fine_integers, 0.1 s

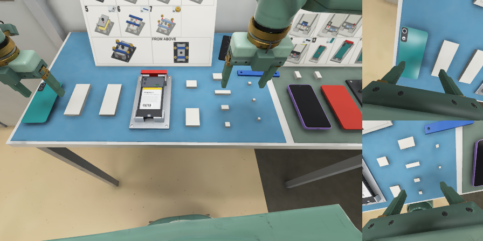R 461 -197 935, 0 0 -100, -11 -99 0, 86. L 529 347 886, 0 -1 -100, -8 -100 1, 86. Base. Camera 176 -7 1258, 51 -5 -86, -11 -99 0
46135,-19682,93502,-31324,1724,81,8632,52864,34745,88602,31323,-1323,-66,8611,0,0,0

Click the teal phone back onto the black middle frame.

46129,-19690,93435,-31347,1729,80,8632,53814,38474,87541,31377,-1266,-60,8611,9,1,3
